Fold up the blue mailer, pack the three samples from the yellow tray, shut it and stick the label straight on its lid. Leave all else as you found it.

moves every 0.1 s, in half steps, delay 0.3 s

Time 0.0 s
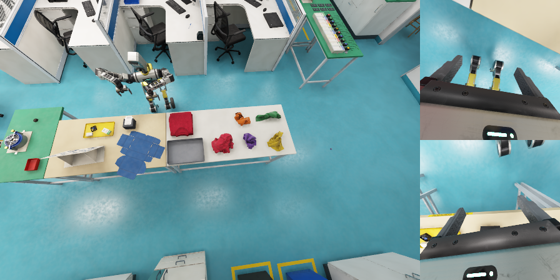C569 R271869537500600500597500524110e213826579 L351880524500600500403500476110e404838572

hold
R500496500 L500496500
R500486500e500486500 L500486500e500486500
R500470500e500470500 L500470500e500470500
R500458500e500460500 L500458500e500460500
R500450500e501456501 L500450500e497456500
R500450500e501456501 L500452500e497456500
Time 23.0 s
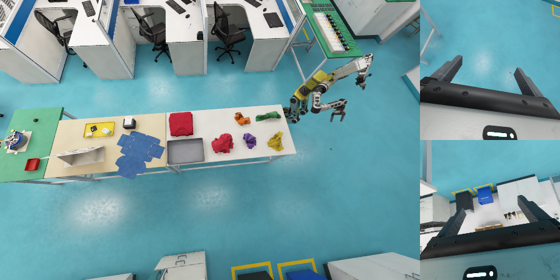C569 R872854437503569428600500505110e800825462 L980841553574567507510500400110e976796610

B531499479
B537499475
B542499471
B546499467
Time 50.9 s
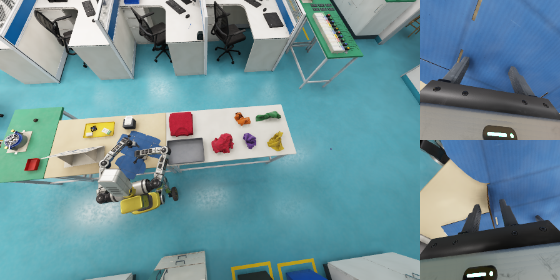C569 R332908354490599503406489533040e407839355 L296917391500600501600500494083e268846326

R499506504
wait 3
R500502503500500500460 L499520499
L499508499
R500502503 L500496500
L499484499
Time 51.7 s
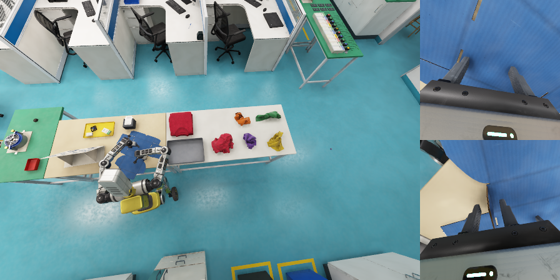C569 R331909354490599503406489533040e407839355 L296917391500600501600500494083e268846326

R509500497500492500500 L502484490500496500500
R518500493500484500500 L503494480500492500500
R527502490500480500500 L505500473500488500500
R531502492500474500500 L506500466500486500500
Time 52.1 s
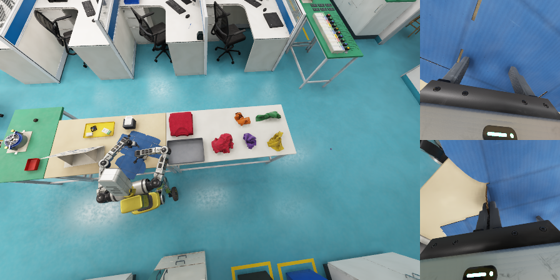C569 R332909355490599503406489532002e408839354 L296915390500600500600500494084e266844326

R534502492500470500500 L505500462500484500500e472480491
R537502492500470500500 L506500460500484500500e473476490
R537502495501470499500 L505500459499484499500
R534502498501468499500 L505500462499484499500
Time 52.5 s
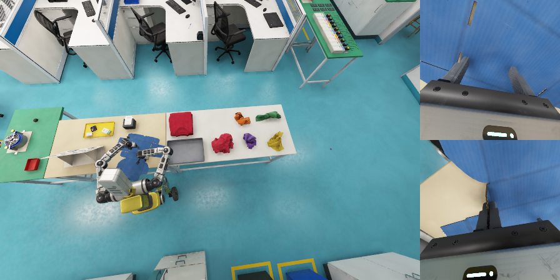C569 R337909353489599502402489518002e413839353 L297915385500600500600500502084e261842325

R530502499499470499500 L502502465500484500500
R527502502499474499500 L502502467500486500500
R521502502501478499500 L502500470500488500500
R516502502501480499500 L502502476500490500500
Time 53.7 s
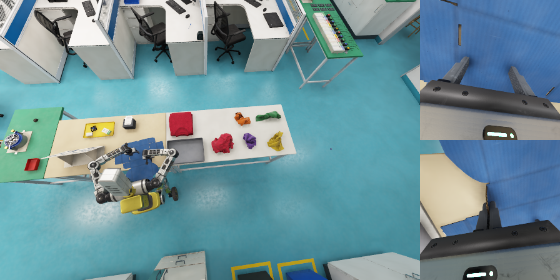C569 R350909352489599497404489475002e426840348 L298917369500600501597500525084e251837320

hold
R500502500500500500538
hold
hold
R499500504
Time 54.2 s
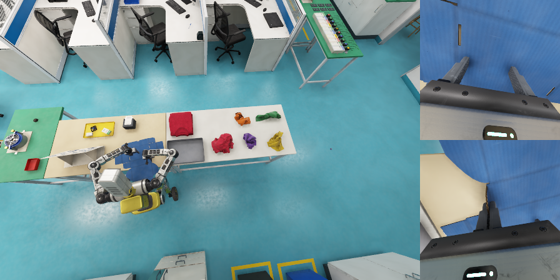C569 R350909352490599497404489475002e426840348 L298917369500600501597500525084e251838321

R491500525
R481500561
R476502585e467498515
R478502592500500503500e466496514
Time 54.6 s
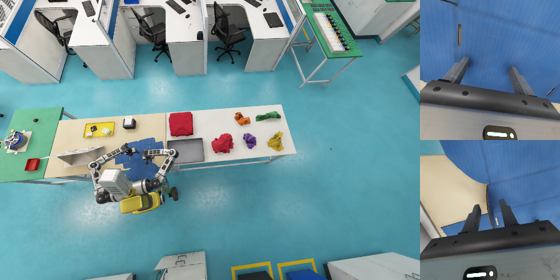C569 R350909352490599497404489475040e425840349 L298917369500600501597500525084e251838321

R480502594500500506500
R486498595498500507500
R493500596497500506500
R500508595
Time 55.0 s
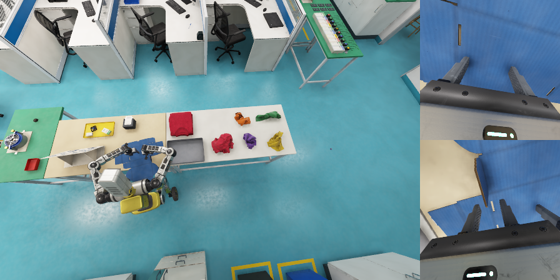C569 R345909370488599497404488475040e418840352 L298917369500600501597500525084e251838320

R507512596503500497500
R514516595503500492500
R519526588503500492500
R520538578503500492500
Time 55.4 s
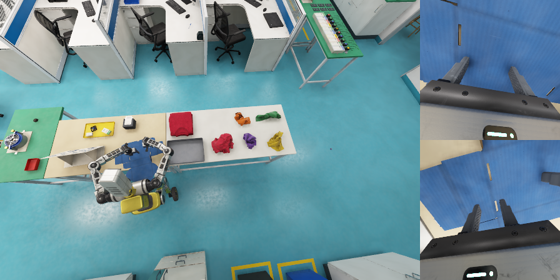C569 R344909388485599495404484475040e412842354 L298917369500600501597500525084e251838320

R516540557503500492500
R508532528
R503520509
hold
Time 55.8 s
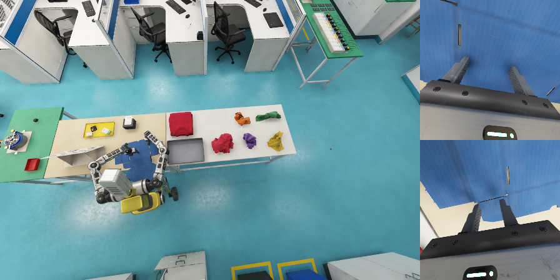C569 R348914406490599497404490475040e400847356 L298917369500600501597500525084e251838320

R500506503
hold
hold
hold
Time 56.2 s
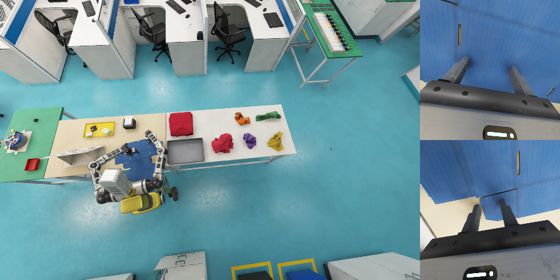C569 R349918409492600498404492474040e397849356 L298917369500600501597500525084e251838320

R492504500
R484504498500502500500
R484502498
R486502497
R486492497497498506500
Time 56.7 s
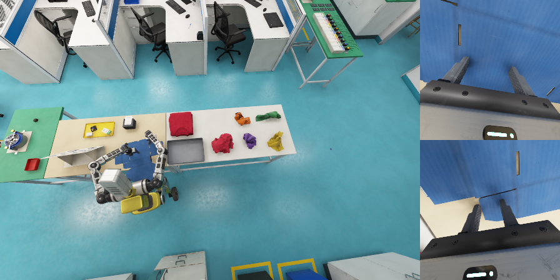C569 R348918409493600498403493475041e396849356 L298917369500600501597500525084e251838321

R486482497497498508500
R483476497496500510500
R480474497497500511500
R476472495496498513500
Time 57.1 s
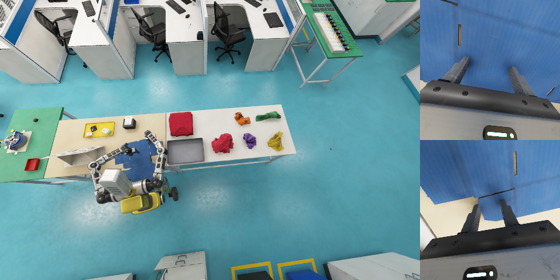C569 R348917409492600498403492475042e397848356 L298917369500600501597500525084e251838320

R472470494494498514500
R468472492496500515500
R461476491496500515500
R456482490494498517500
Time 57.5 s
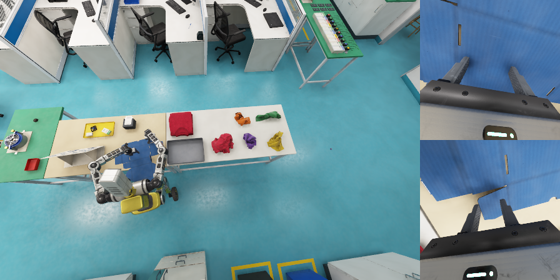C569 R346909409485599496404485476042e399846356 L298917369500600501597500525084e251838320

R452488488493498518500
R446498488493498518500
R445508487494498520500
R442518487493500521500
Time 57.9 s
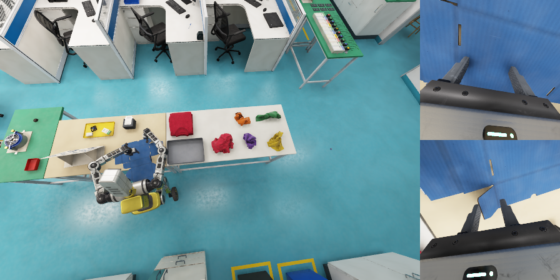C569 R340902407476597495406475476041e399844356 L298917369500600501597500525084e251838321

R442528487493500521500
R446540488493498521500
R458550491493498518500 L499532499497500500500
R466552494493500518500
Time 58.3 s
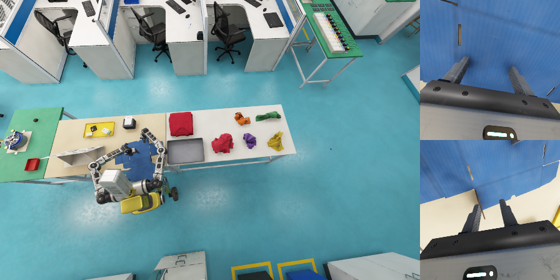C569 R328898404463592491410462477039e397845356 L298917369500600501597500525084e251839321

R463530494494500523500
R470538495494500523500
R477544497495500521500
R489532500
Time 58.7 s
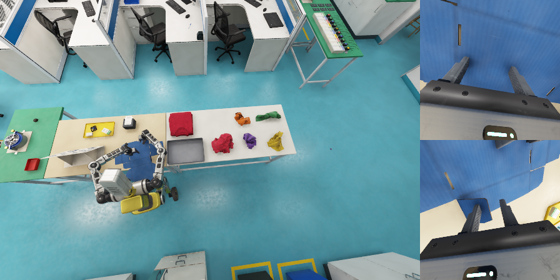C569 R321906402452587487416450478040e395851356 L298917369500600501597500525084e251838320

hold
hold
R516488473502500487500
R538472444506500475500
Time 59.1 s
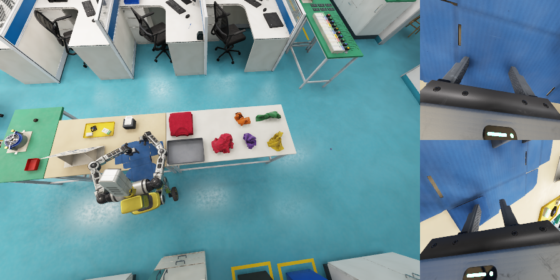C569 R318912401442580485422440480040e395859355 L298917369500600501597500525084e251838321

R563474444507500470500e575444497
R580488461506500469500
R594502481506500472500
R602510496506500475500
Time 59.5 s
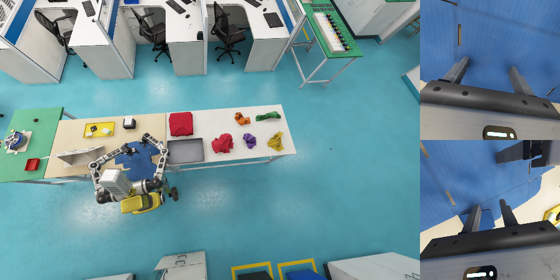C569 R325907392455588489415453477040e406851355 L298917369500600501597500525084e251838321

R606514503505500476500
R603516503505500476500
R602516504503500477500
R602516504505500479500
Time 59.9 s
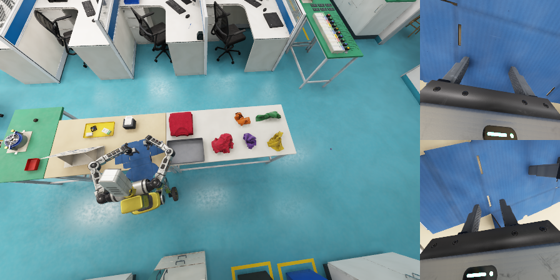C569 R347908389473596494407472476040e419846351 L298917369500600501597500525084e251838321

R593528504504500482500
R582542507502500484500
R551540506502500490500e514506492
R515530504e500502500
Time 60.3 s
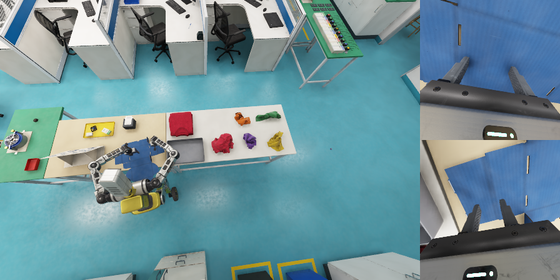C569 R367911389486599497404486475040e428844347 L298917369500600501597500525084e251838321

R500516503
hold
hold
R490504501
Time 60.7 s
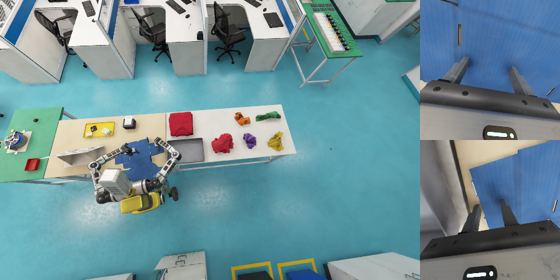C569 R375918389492600499404492475040e432845345 L298917369500600501597500525084e251838321

R482504501
R482504501
R484502501 L500532500
R483492500497498506500
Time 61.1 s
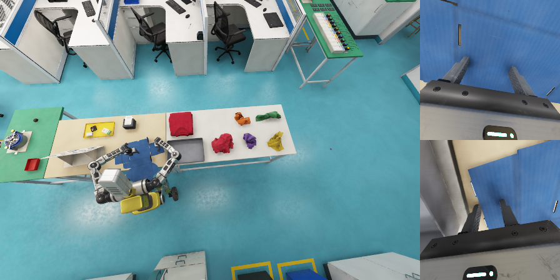C569 R375918389493600499403493475041e431846345 L298917369500600501597500525084e251838321

R483480500497498508500
R482470498497498511500
R479468498497498514500
R473468498496498515500
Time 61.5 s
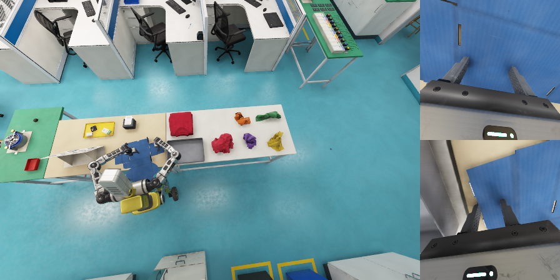C569 R374916389492600498403492476042e431845345 L298917369500600500597500525084e251838321

R470468495496498515500
R468472495497498517500
R470482495497498514500
R493504501499498504500
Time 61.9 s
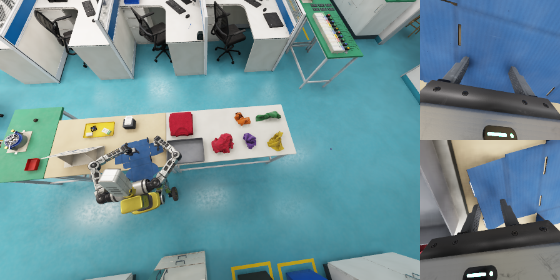C569 R373909389486599496404486476042e433844344 L298917369500600501597500525084e251838321

R517530509500500494500
R525556512503500489500
R521564510504500485500
R504544504
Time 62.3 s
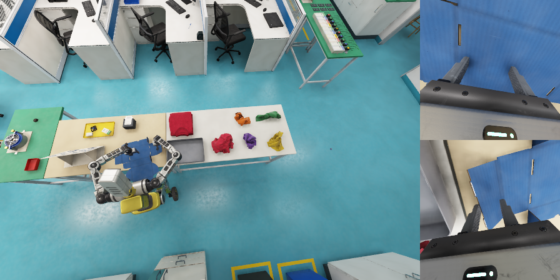C569 R373908389484599496404484475041e434843344 L298917369500600501597500525084e251838321

R489516500
R486496500500500503500
R484484498499498504500
R480472497496498510500
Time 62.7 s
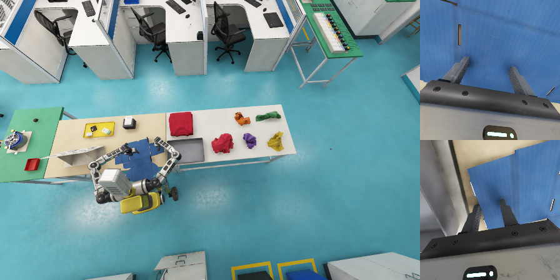C569 R374917389491600498404491475041e432846345 L298917369500600500597500525084e251838321

R475466497496500515500
R468464492496500518500e506486497 Le506514503
R461464491496498518500
R451472489494498517500
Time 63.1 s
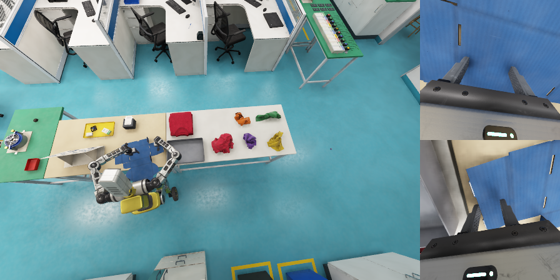C569 R373912389488599497404487476042e432845344 L298917369500600500597500525084e251838321

R451484489494498517500
R465500492497498508500
R482512498500500500500
R492512500500500497500
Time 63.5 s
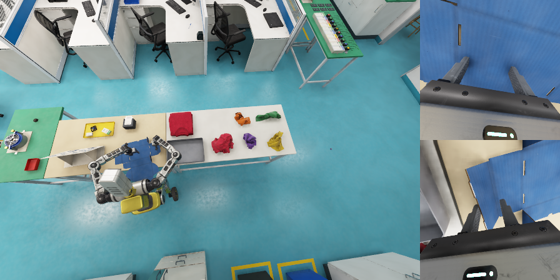C569 R365904387476597494406475476041e432843344 L298917369500600500597500525084e252838321

hold
hold
hold
R499502504500500500460
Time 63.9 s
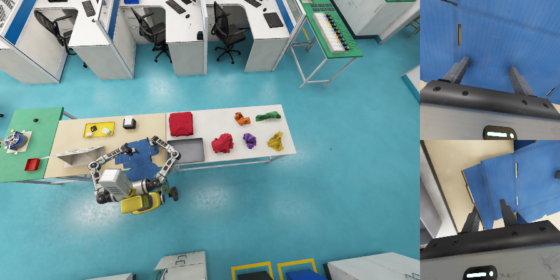C569 R363905386476597494406476475040e431843345 L298917369500600500597500525084e252838321

hold
hold
R496504501
hold
hold
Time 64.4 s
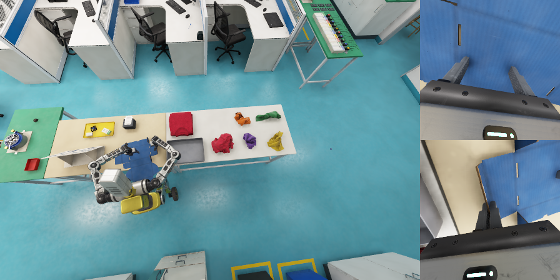C569 R364905387477597495406476476003e431843345 L298917369500600500597500525084e252838321

R492498500
R490488498
R487476498
R482470498497500500500
R476468495499500496500
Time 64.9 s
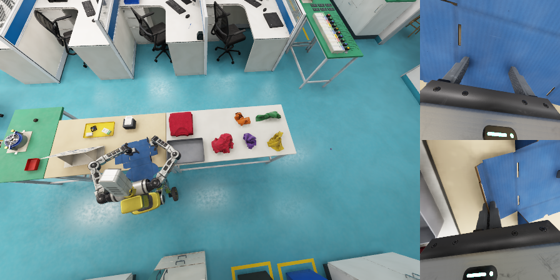C569 R363904386478597495406477476002e431843345 L298917369500600500597500525084e251838321

R469468494500498492500
R462468492502498487500
R453470489503500483500
R446476488503500480500
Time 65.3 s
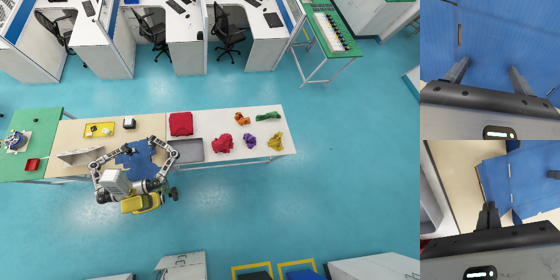C569 R360897386481598496405480476002e429840346 L298917369500600500597500525084e252838321

R438482485503498480500
R449492488503498486500
R472502494
hold
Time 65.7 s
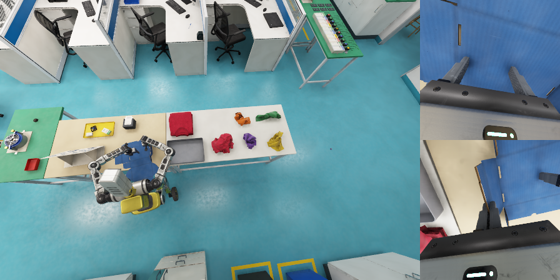C569 R349889383497600500403498475002e415833352 L298917369500600501597500525084e252838321

R497508500499500501500
hold
hold
R499502504500500500500
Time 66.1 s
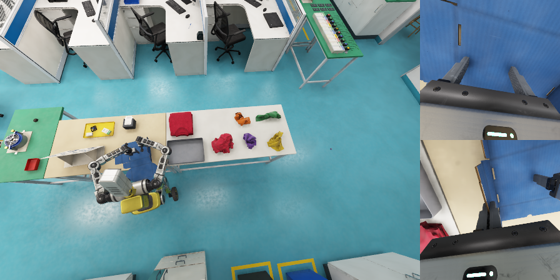C569 R345888382501600501403501475002e411832353 L298917369500600500597500525084e252838321

hold
hold
hold
R499502504499500501540 L500532500499500499460
R499502504499500501540 L500532500499500499460
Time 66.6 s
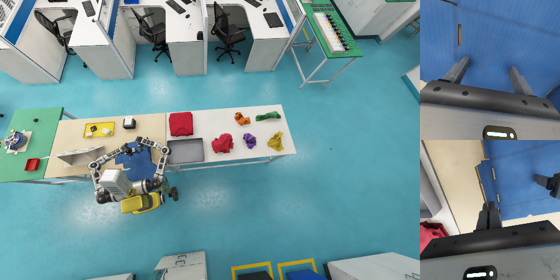C569 R345888382501600501403501475002e410832353 L298917369500600500597500525084e252838321

R500504503500500500540 L500532500500500500460
R500504503500500500540 L497532497500500500484
R500502503500500500525
hold
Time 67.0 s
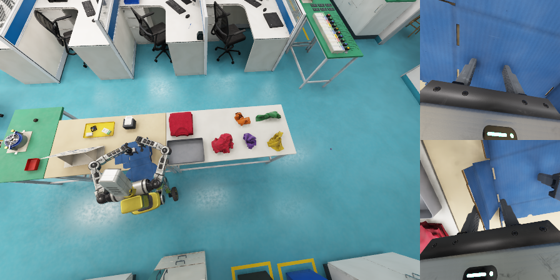C569 R345888382501600501403501475059e411832353 L299917370500600500597500525047e252838321

R500490503499502501500
R501456501497506503500
R500442503496514504500
R490464501494526506500
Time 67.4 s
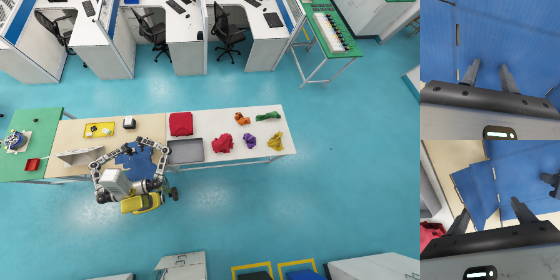C569 R346888382500600501403501475084e411832353 L299917370500600501597500525042e252838321

R480492500493534507500
R475506500493536507500
R472512500494534508500 L492518500
R473512498494534508500 L473486510499500499500
